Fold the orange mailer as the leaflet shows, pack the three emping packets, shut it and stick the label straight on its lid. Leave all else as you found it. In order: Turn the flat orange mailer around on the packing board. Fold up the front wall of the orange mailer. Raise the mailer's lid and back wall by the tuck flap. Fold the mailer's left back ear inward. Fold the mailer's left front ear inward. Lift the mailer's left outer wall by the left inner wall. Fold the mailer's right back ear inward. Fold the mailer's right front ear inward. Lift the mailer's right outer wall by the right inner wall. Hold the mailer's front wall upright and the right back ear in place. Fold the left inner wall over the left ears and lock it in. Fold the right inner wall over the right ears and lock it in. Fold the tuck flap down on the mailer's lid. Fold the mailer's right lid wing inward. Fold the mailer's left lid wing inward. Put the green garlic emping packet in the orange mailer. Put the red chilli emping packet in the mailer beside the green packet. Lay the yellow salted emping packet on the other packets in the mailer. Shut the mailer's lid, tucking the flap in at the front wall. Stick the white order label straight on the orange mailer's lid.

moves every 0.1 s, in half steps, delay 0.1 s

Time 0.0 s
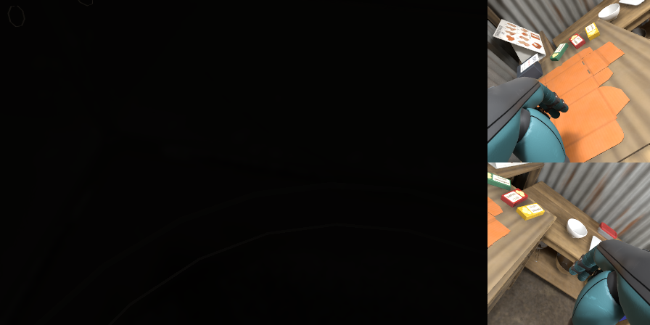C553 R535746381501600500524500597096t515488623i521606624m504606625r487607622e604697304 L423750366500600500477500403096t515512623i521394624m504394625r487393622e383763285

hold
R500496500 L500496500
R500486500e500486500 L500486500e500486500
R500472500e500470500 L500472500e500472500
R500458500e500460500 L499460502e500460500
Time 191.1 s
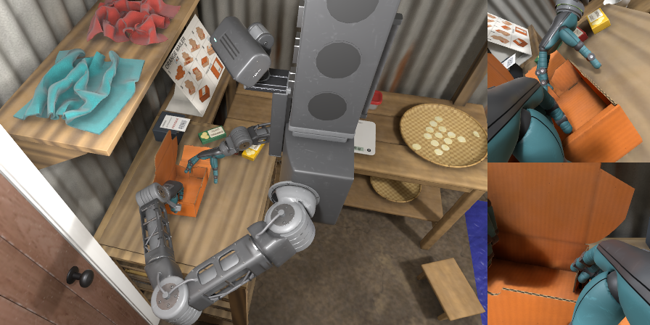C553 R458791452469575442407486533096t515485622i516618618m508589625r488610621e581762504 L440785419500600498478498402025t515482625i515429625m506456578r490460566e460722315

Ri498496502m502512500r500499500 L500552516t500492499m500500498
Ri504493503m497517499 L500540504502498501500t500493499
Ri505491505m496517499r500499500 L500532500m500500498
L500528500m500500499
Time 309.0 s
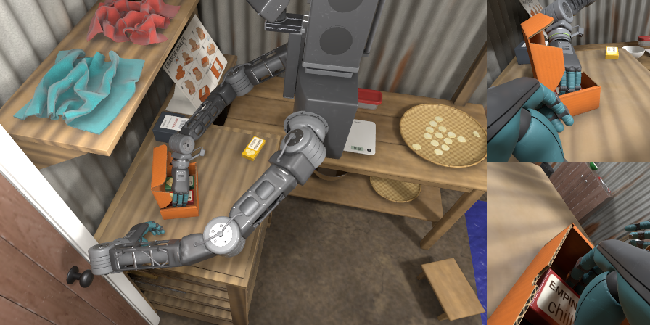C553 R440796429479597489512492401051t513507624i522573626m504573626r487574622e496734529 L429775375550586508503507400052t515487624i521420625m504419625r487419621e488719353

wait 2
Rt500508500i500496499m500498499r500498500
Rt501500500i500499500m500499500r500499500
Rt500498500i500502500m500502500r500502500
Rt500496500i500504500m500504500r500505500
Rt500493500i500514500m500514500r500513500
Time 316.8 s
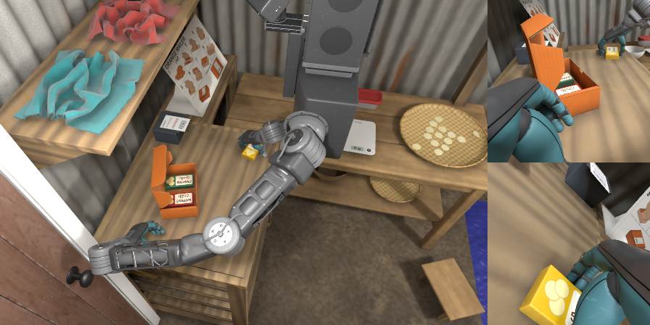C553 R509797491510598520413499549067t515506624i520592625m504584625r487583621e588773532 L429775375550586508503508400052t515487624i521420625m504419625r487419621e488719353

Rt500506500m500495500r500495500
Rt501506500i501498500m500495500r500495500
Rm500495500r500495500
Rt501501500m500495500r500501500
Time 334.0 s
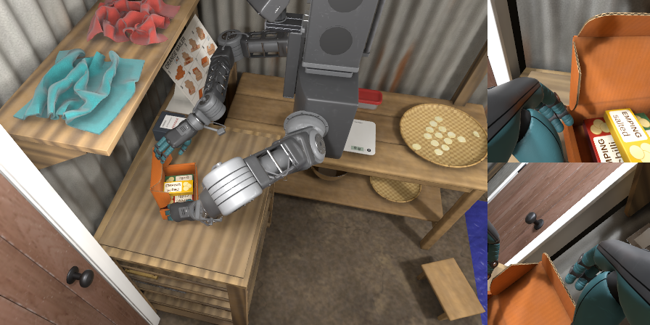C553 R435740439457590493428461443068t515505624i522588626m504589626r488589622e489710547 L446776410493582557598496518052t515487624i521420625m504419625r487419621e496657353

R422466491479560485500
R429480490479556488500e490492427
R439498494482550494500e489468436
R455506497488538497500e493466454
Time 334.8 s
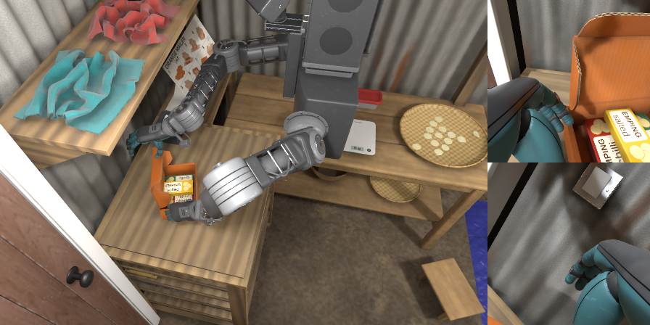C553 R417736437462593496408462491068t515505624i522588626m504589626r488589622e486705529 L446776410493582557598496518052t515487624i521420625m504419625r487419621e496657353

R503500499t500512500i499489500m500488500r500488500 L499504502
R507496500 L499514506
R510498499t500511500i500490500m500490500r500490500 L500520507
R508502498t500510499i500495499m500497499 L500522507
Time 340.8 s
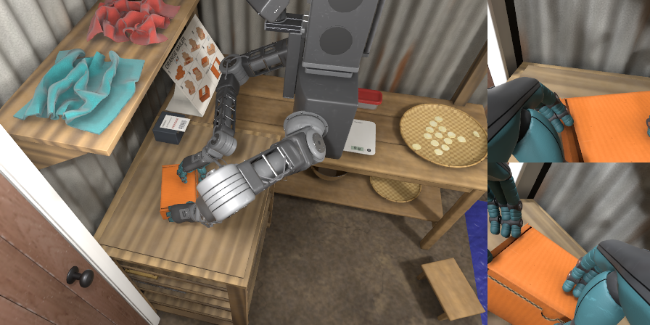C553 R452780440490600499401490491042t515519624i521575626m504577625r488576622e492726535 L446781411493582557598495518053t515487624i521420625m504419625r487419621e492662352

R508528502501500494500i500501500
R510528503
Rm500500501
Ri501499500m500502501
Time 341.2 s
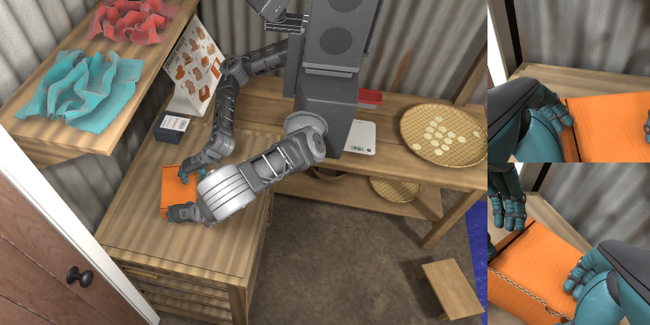C553 R453782440493600499401493491041t515519624i521576625m504573625r488576622e493727535 L446781411494582557598495518052t514487624i521420625m504419625r487419621e492662352

Lt493495499
R503504502 L504506500t498493500i500505500m500505500r500505500
R503490502m500503500 L503494499t500494500
R503466507i500498500m500502500e492480509 L502478497499502502500t501498500i500501500m500501500r500504500
R505432519e488466523 L500460488t501494500i500503500m500501500
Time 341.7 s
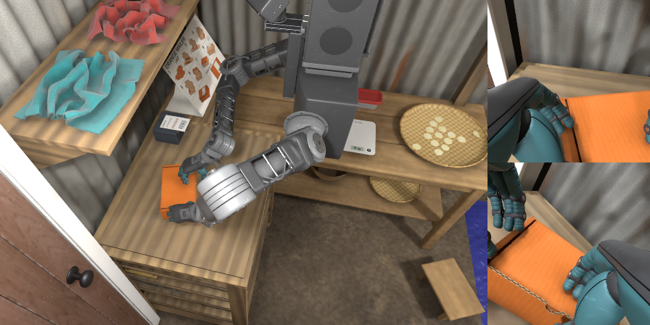C553 R453782441494600500401494491042t515519624i521576625m504575625r488576622e493727535 L446781411494582557598495518045t514483624i521424625m504423625r487423621e493662352

R510418538e491462543 L497456486497510505500t501490498i500506499m500503499
R510426562m500499500e498468562 L492472498489532510500t500499500i500501500m500501500
R503446565e503476565 L486488508484554516500m500501500
R500472539 L484494511481564517500
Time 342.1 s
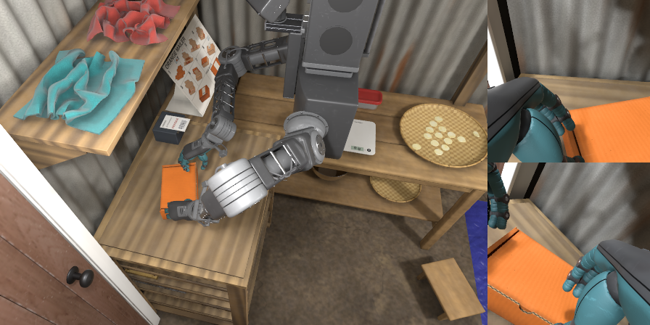C553 R455766451494600500401494491041t515519624i521575625m504575625r488576622e491719547 L445773410498585553600501502037t515478624i521427625m504425625r487424621e500657349

R501492510 L486494508481560517500
L487496502486542512500
L489498498489528510500
L493498503492526509500
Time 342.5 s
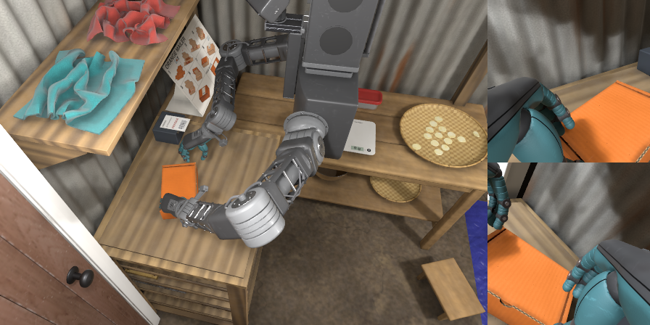C553 R455763453494600499401494491041t515519624i521575625m504575625r488576622e491719548 L443772410507590542594508467041t515481624i521425625m504425625r487424621e510669338

L497498510493526508500
L494498510491530507500
L489496507486544512500
L487496511483558518500
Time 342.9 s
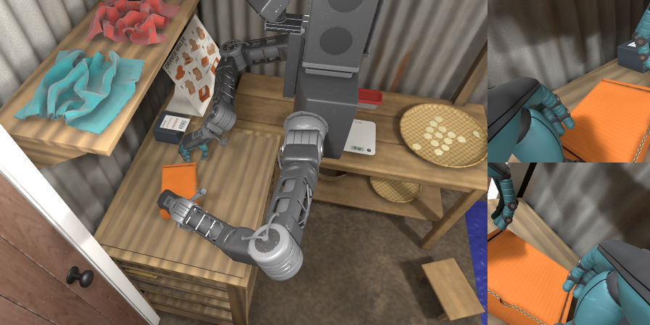C553 R455764453494600500401494491041t515519624i521575625m504575625r488576622e491719548 L441772411510594533583511445041t515481624i521425625m504425625r487424621e521698329

L487494511480564518500
L487494511478566517500
L487494511477566519500
L487496511480564518500
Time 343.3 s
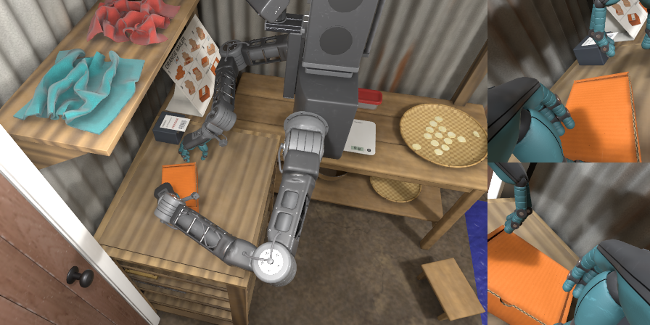C553 R455764453494600500401494491041t515519624i521575625m504575625r488576622e491719548 L438771413508599515548509413041t515481624i521425625m504425625r487424621e517722336

L490496508481558517500
L491496507485548514500
L495498504490526508500
L499500502496508502500
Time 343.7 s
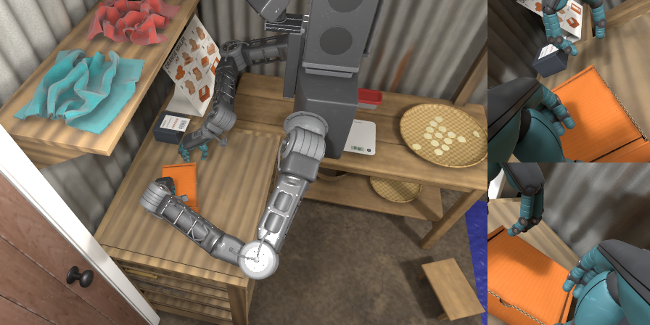C553 R455764453494600500401494491041t515519624i521575625m504575625r488576622e491719548 L436770414500600501510501401041t515481624i521425625m504425625r487424621e509728341

hold
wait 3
R498500499
hold
hold
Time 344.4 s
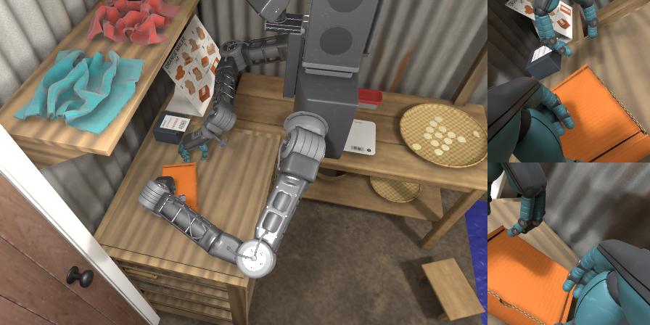C553 R455764453494600500401494491041t515519624i521575625m504575625r488576622e491719548 L436770414500600500509500400041t515481624i521425625m504425625r487424621e509728341

hold
Rt500498501i499502501m500499500
Rt500491501i498511502m500489494r500493498
Rt500481501i496521501m501475478r501477486
Rt500475499i495525498m502471459r502468466
Rt500479497i496518496m501482462r502475454
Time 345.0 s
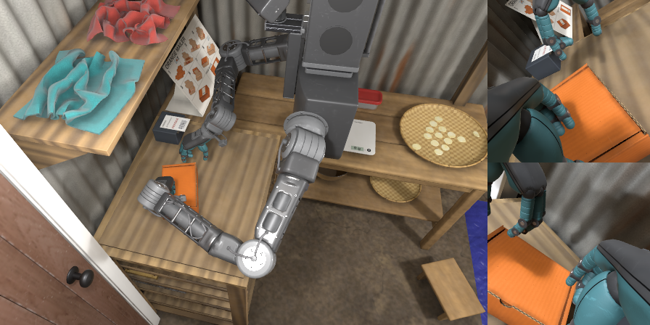C553 R455764453494600500401494491058t515500626i517596627m505549600r488551605e491719548 L436770414500600500509500400041t515481624i521425625m504425625r487424621e509728341

Ri498509497m501495475r502490463
Rr501498481
Rm500500496r500500493
Rm500500498
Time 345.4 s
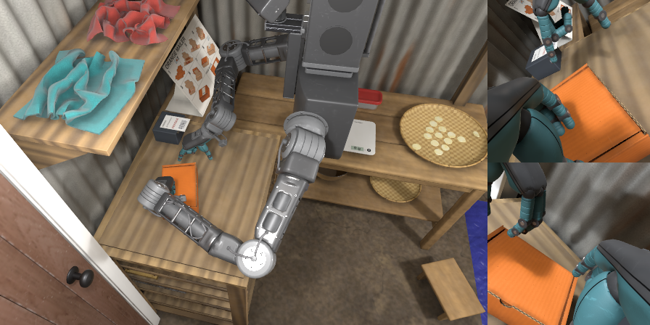C553 R455764453494600500401494491071t515489623i515605624m506544575r490540567e491719548 L436770414500600500509500400041t515481624i521425625m504425625r487424621e509728341

hold
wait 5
R499502518501502503500t501516502i500483502
R498506538500506507500t501518502i500482502
R497508552499508509500t500515501i500485501
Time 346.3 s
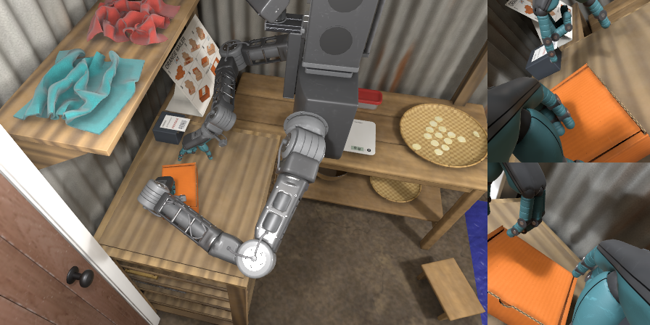C553 R455764454493600500401493491065t515492624i515600625m506544574r490540566e492719549 L436770414500600500509500400041t515481624i521425625m504425625r487424621e509728341

R498506555499510509500t500511500i500489500
R495506560501510510500t500512500i500489500e516496547
R494508564501510510500t500513500i500489500e518492548
R493508566501512510500t500510500i500488500
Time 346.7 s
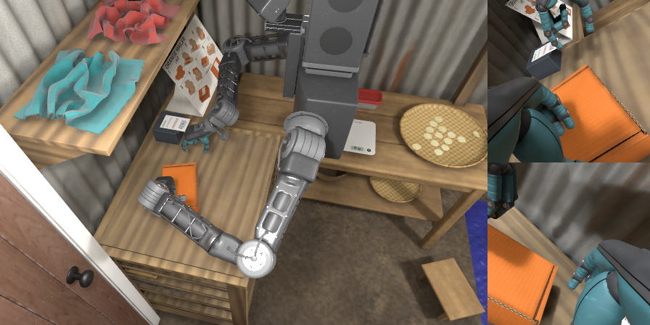C553 R453765468485599501401485499032t515514625i515579626m506544574r490540566e496719561 L436770414500600500509500400041t515481624i521425625m504425625r487424621e509728341

R495508567501512510500t500509500i500489500
R496508565503512511500t500509500i500494500
R495508567503512511500t500504499i500494499
R496508565500510512500t501516495i502481494m500500498r500500497e529496545
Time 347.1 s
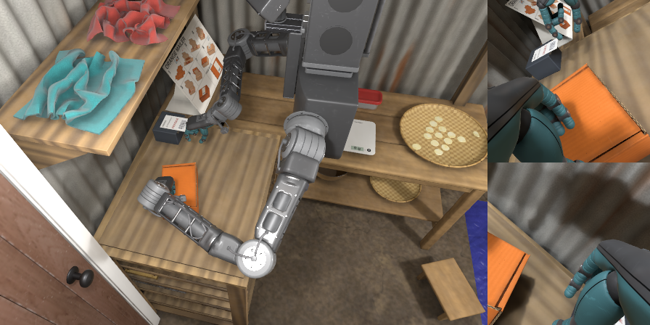C553 R452767482478597503403478507015t515525625i515568626m506543574r490540566e502720571 L436770414500600500509500400041t515481624i521425625m504425625r487424621e509728341

R495508567500510512500t500505499i500494499m501500500r500500499e529490545
R495508567501512510500t501512497i502490497m500500498r500500498
R493508566501512510500t499493502i498510503m500500501r500500501
R495508562501510510500t499493502
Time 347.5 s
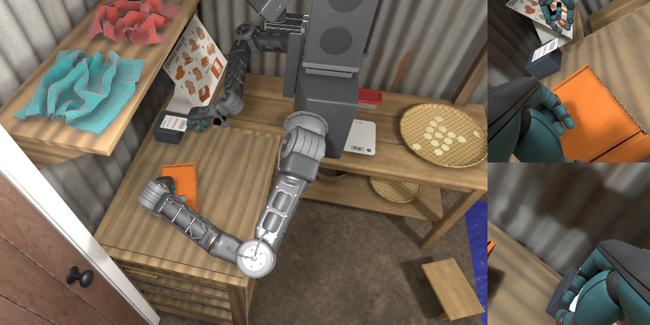C553 R451768496471595505406470515000t516536622i517555623m506543573r490540564e508719581 L436770414500600500509500400041t515481624i521425625m504425625r487424621e509728341

R496508558501510510500
R497508552502510508500r500500501
R498506543502508508500e520494521
R496502526i500501500
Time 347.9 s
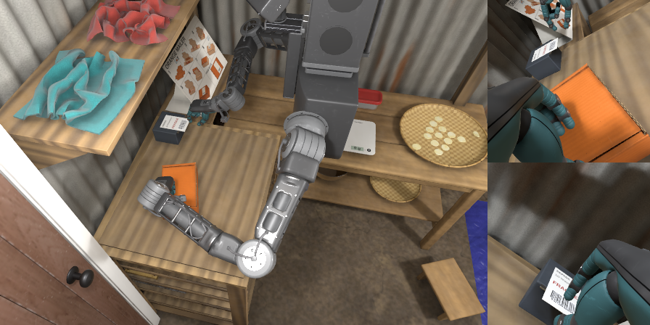C553 R450770508465593508409464521011t515528624i515565625m506544574r490540566e515719587 L436770414500600500509500400041t515481624i521425625m504425625r487424621e509727341

hold
R499500502
hold
R500504500500502504500
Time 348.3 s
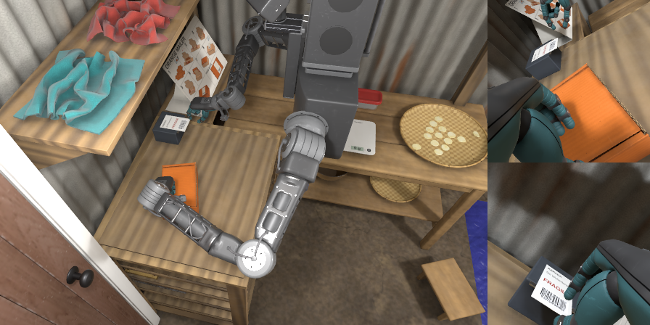C553 R449770510464593509410462522012t515528624i515565625m506544574r490540566e515718588 L436770414500600500509500400041t515481624i521425625m504425625r487424621e509727341

R497518501501508522500
R495536504503512541500
R495546504504514551500e498554468
R493546503504514551500e493554461
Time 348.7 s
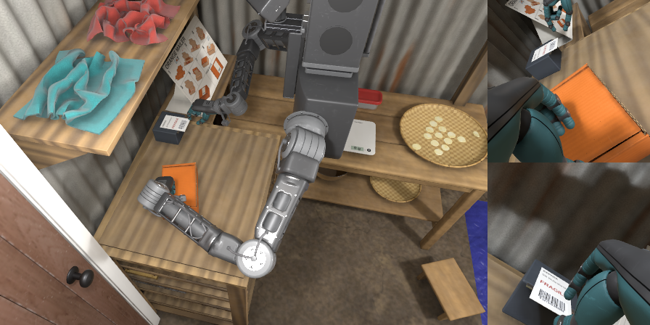C553 R448775511447584513421445526012t515528624i515565625m506544574r490540566e515726584 L436770414500600500509500400041t515481624i521425625m504425625r487424621e509727341

R490536501501512545500e495548462
R489526503500508539500e496540467
R486520503499506537500e495532469
R485520505499506532500
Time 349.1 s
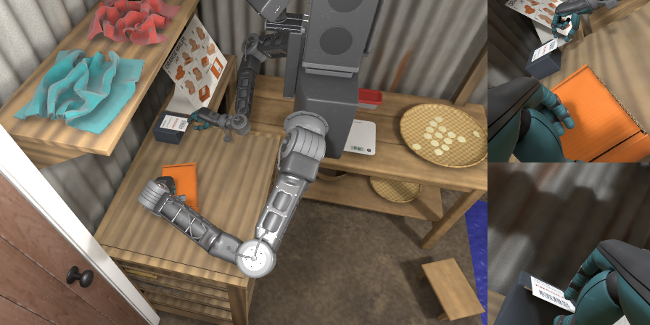C553 R445780512426565518441425531012t515528624i515565625m506544574r490540566e514733578 L436770414500600500509500400041t515481624i521425625m504425625r487424621e509727341

R479514504500504519500
R475506506500502507500
R473498507
R478498506
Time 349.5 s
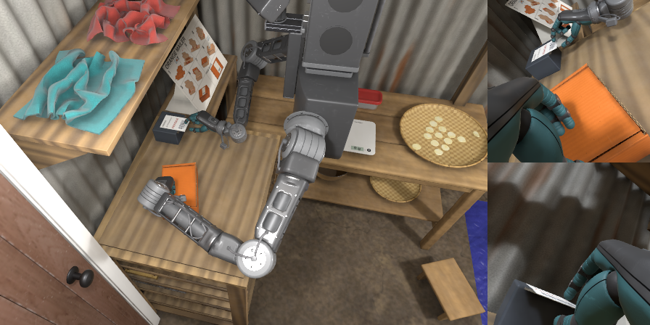C553 R440783513417553520455417533012t515528624i515565625m506544574r490540566e513737573 L436770414500600500509500400041t515481624i521425625m504425625r487424621e509727341

hold
R497500501
hold
hold
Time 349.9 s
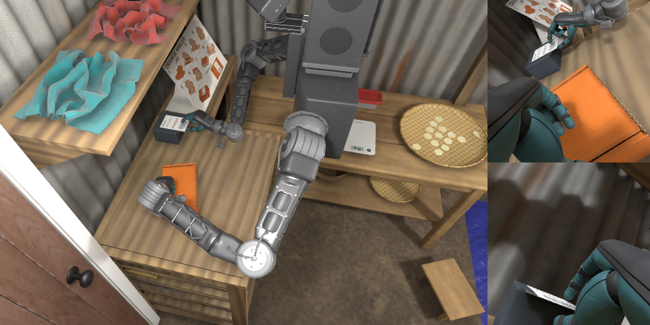C553 R438783513418553520455417533012t515528624i515565625m506544574r490540566e513737573 L436770414500600500509500400041t515481624i521425625m504425625r487424621e509727341

Rt500505500i500495500
hold
Rt500505500i500494500
Rt500505500i501494500
Rt500504500i501494500
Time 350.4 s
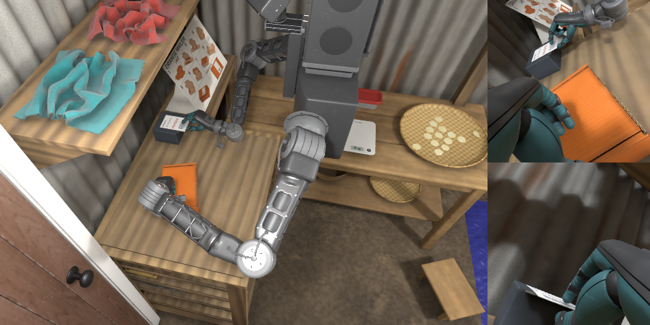C553 R438783513418553520455417533003t515534624i516559626m506543574r490540566e513737573 L436770414500600500509500400041t515481624i521425625m504425625r487424621e509727341

Rt500504500i501494500
Rt500505500i500499500
Rt500505500i500500499
Rt500505500
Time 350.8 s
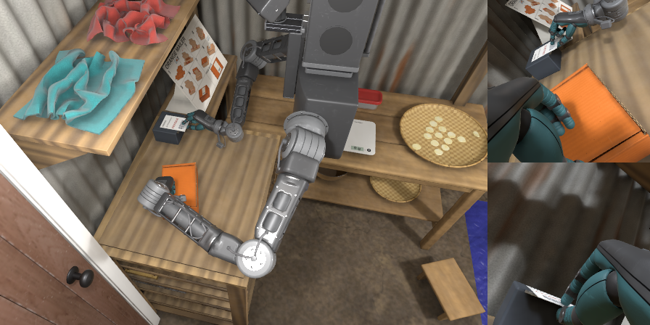C553 R438782513418553520455417533000t515538625i516557626m506543574r490540566e513737573 L436770414500600500509500400041t515481624i521425625m504425625r487424621e509727341

Rt500502499i501493498
Rt501505498i502488497m500500499r500500498
Rt501509496i502484495m500500497r500500497
Rt501510496r500500497
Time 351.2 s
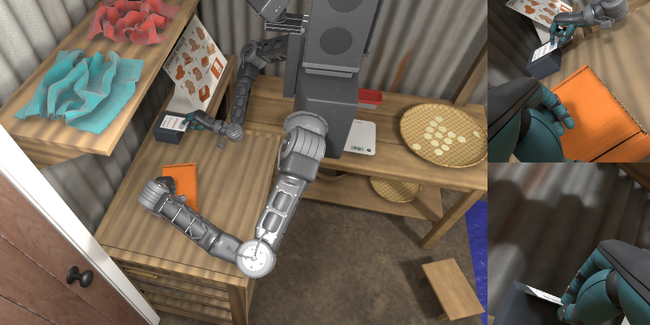C553 R438782513417553520455417533000t515540624i516556626m506543573r490540565e513737573 L436770414500600500509500400041t515481624i521425625m504425625r487424621e509727341

R503502499m500500497r500500497
R511504497m500500497r500500497
R519504495m500500497r500500497
R531502491m500500497r500500497
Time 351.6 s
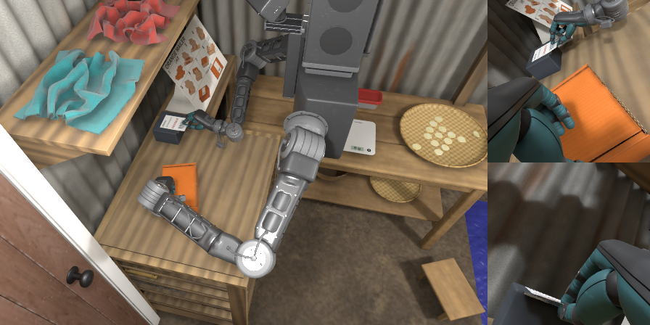C553 R438782513417552520455417533000t515542623i516555626m506544569r490540560e513737573 L435770414500600500509500400041t515481624i521425625m504425625r487424621e509727341

R542498488m500500497r500501497
R538492490e516512507
R537478492t502509497m500500497r500501498e527516514
R535456493e537518520 L500500500
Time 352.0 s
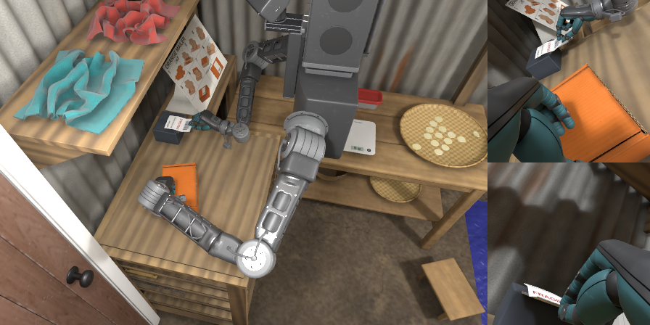C553 R447780511418553520454417533000t514541623i517552625m506544565r490541557e517739575 L436770414500600500509500400041t515481624i521425625m504425625r487424621e509727341

R530434492i501491497m500501498r500501499e541518522
R525418494e543520521
R520428470501496498500e532530501
R511458430500492496500e501536463
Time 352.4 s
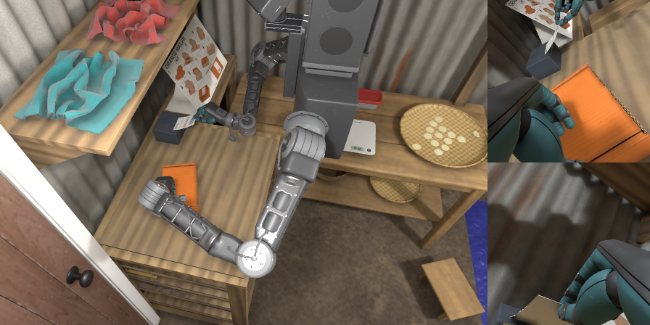C553 R452766510418554520454417533000t515541624i517551625m506545564r490542556e523742579 L436770414500600500509500400041t515481624i521425625m504425625r487424621e509727341

R500482398498490496500e472534434
R490490387498486499500e460526423
R485492389499484502500e459518424
R482492389501482503500e462512424
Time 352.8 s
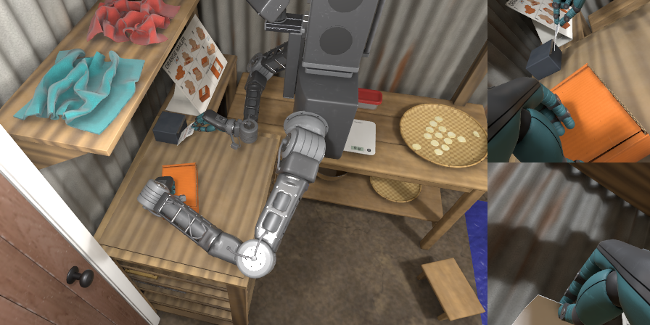C553 R452762488418555513450419529000t515541624i517551625m506545564r490542556e520749568 L436770414500600500509500400041t515481624i521425625m504425625r487424621e509728341

R480492388501482503500e466506424
R480494388501482503500e469504423
R481496391499482502500t503510497i502492497m500500499r500501499e472502425
R481496391499482502500e474498426
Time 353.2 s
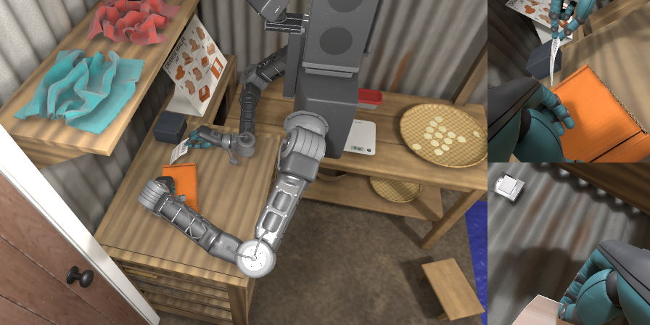C553 R448760464416553502448417522000t515541624i517551625m506545563r490542556e513751551 L436770414500600500509500400041t515481624i521425625m504425625r487424621e509727342

R482496396500482500500e479494429
R485496407500484500500e484494437
R489498436500488500500
R495498469
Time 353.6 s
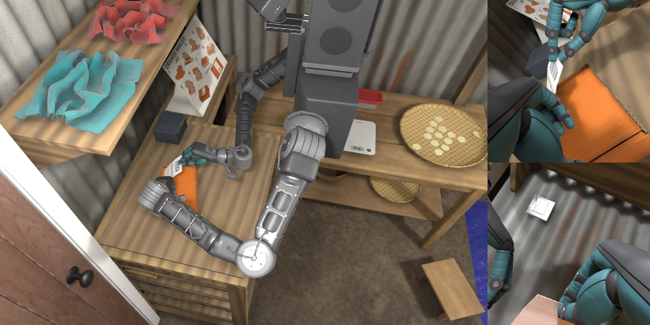C553 R444759442415553492447417516000t515541624i518552625m506545563r490543555e508750533 L436770414500600500509500400041t515481624i521425625m504425625r487424621e509728341

R499500495
hold
hold
R500504500500502500500
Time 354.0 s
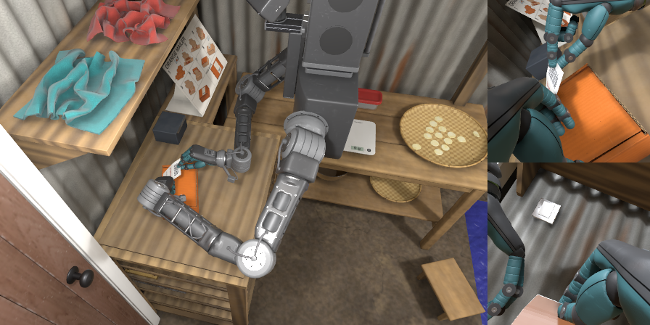C553 R444759441416553492446417516000t515541624i518552625m506545563r490543555e508750533 L436770414500600500509500400041t515481624i521425625m504425625r487424621e509728341

R500508500500504500500
R500510500502504501500
R500510500502506501500
R498510499503506499500
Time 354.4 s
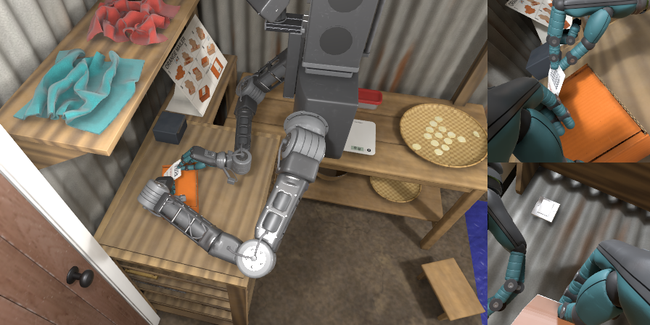C553 R444761441415553495447417517000t515541624i518552625m506545563r490543555e508751531 L436770414500600500509500400041t515481624i521425625m504425625r487424621e509727341

R498508499501506498500e512512488
R499506502
hold
Rt503510496
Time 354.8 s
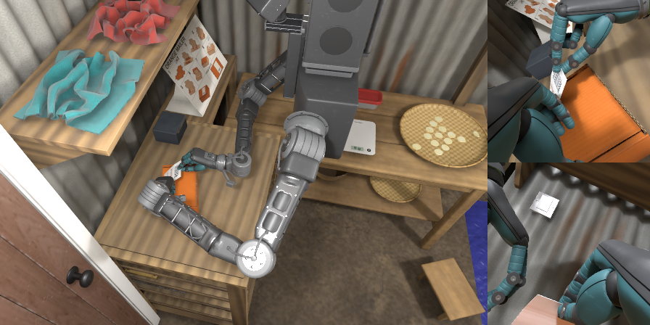C553 R444763441415553497447417518000t515541624i518552625m506545563r490543555e510752530 L436770414500600500509500400041t515481624i521425625m504425625r487424621e509728341

hold
hold
R497500501e505504499
R493500503500502500500e511510497
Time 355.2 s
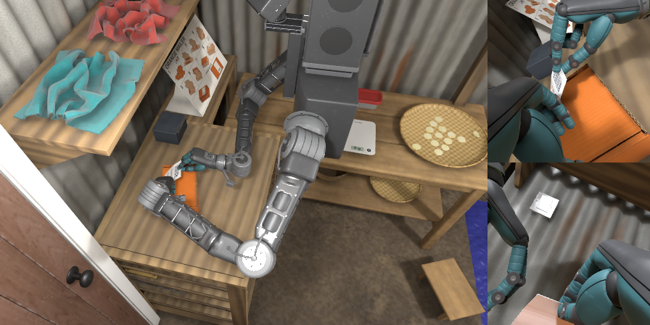C553 R444762441415553497447417518000t516541624i518552625m506545563r490543555e510753529 L436770414500600500509500400041t515481624i521425625m504425625r487424621e509727341

R496508502e515514498
R502514501e518516497
R506520501e526522499
R512524503e532528498
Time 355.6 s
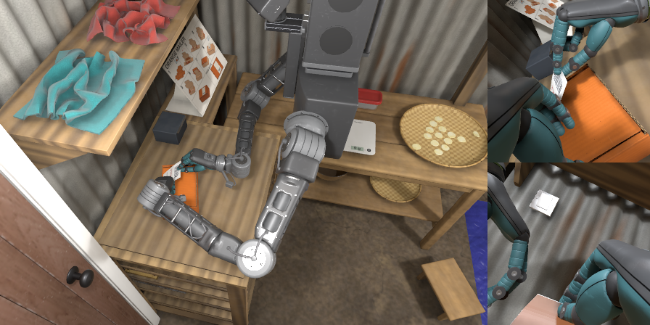C553 R443765442415553498447417518000t516541624i518552625m506545563r490543555e514756529 L436770414500600500509500400041t515481624i521425625m504425625r487424621e509727341

R520530502t504510496e528524500
R522534502
R521538503
R521540501
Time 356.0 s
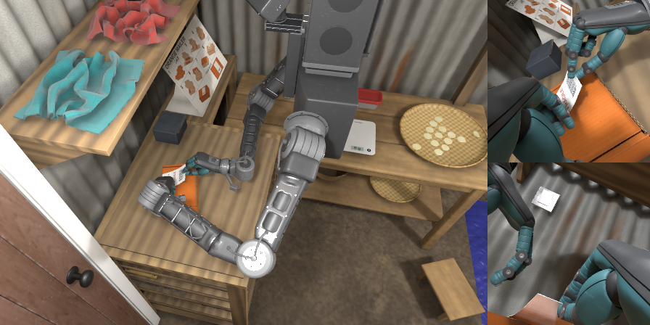C553 R447771442415553498447417518000t516541623i518552625m506545563r490543555e519760529 L436770414500600500509500400041t515481624i521425625m504425625r487424621e509728341

R515538502
R511532502
R506526501
R503518502
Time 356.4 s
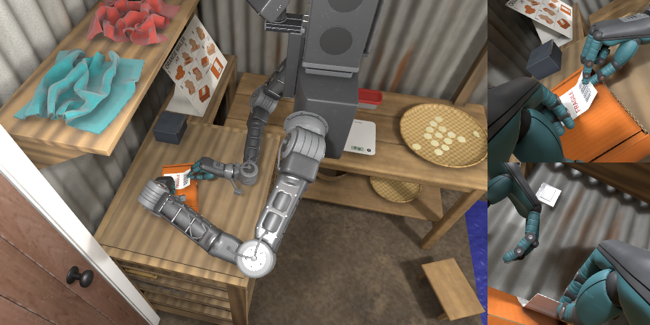C553 R450778443415553498447417518000t516541623i518552625m506545563r490543555e522762529 L436770414500600500509500400041t515481624i521425625m504425625r487424621e509728341

R502508501
hold
hold
hold
L496508537
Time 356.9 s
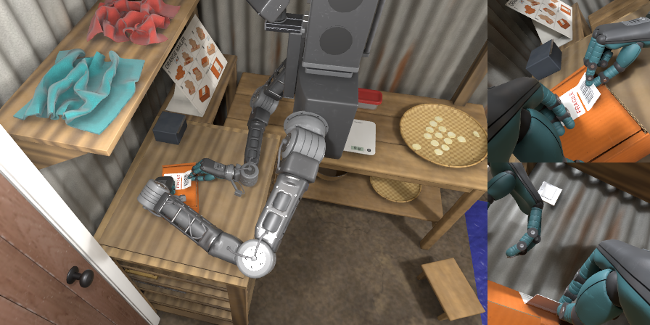C553 R451780443415553498447417518000t516541623i518552625m506545563r490543555e522762529 L436770414500600500509500400041t515481624i521425625m504425625r487424621e509728341

L493518575500498500500
L491520593
L490520587500498500500
L491526581
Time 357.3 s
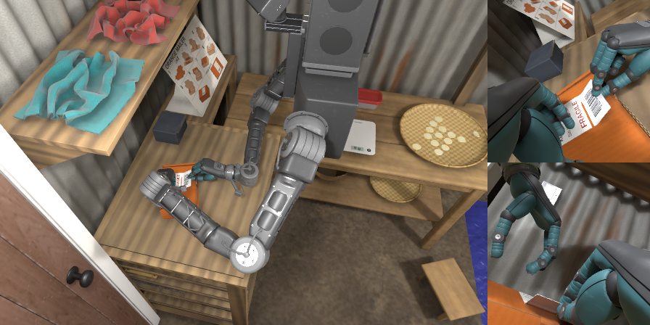C553 R451780443415553498447417518000t516541623i518552625m506545563r490543555e522762529 L434774428500600500510500401041t515481624i521425625m504425625r487424621e502736351

L493534570
L496530542
L498524515
L500518500
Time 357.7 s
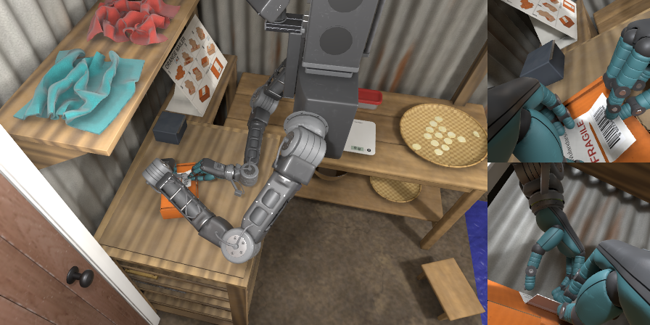C553 R451780443415553498447417518000t516541623i518552625m506545563r490543555e522762529 L433780440500600500511500401041t515481624i521425625m504425625r487424621e499741358

L500516500
hold
Lm500499500
hold
